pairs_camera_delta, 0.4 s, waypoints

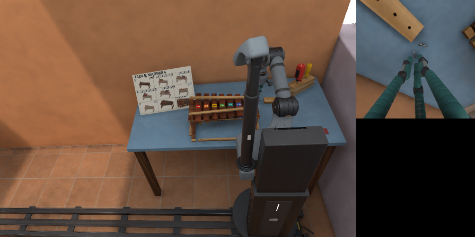R 569 -175 1835, 10 64 76, -19 76 -62, 18. Base. Camera 1329, -15 -67 -73

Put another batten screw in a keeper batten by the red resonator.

position x=+1 y=+7 z=+9 rotation rx=-0.8 ry=-3.3 rz=-3.6 grip=-1 | base forward=+0 left=+1 turn_left=+0.0
